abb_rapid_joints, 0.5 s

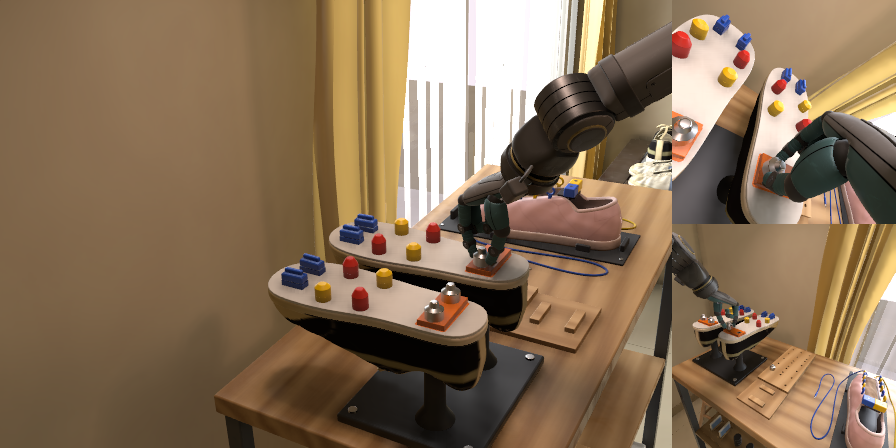R joints -11 6 10 117 -42 36 71, 480 96 182, -1 2 -100, 94 -35 -2, 6, tips 13 27 104, 12 55 106, 6 37 53. Torso joints 583. Base. Camera 168 876 612, 50 -76 -42, -85 -53 -6
MoveAbsJ [-11.0,5.6,9.5,117.1,-41.9,35.8,71.2], vmax, fine, tool0;
g_MoveTo 6.4;
Set_thumb [13.3,27.4,104.1];
Set_index [12.3,55.4,105.7];
Set_middle [5.6,37.4,52.6];
Set_torso [583.0];
Set_base [0.0,0.0,0.0];

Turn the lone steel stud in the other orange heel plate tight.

MoveAbsJ [-21.5,29.9,5.7,83.7,-34.2,87.7,127.8], vmax, fine, tool0;
g_MoveTo 0.0;
Set_thumb [14.6,43.6,98.3];
Set_index [15.4,35.0,98.6];
Set_middle [5.6,37.4,52.5];
